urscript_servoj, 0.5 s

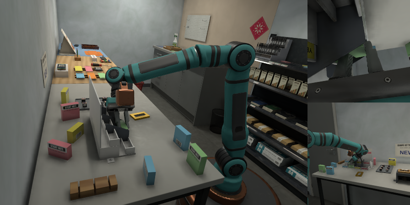R joints 14 8 103 44 87 -119, 689 -2 55, -3 73 -69, -100 -7 -3, 24. Base. Camera 832 675 453, -34 -86 -38, -94 32 11
servoj([0.2530, 0.1329, 1.7992, 0.7724, 1.5247, -2.0815])
rq_move(201)
set_base([0.000, 0.000, 0.0000])

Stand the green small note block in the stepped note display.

servoj([0.2538, 0.1365, 1.8005, 0.7728, 1.5228, -2.0841])
rq_move(163)
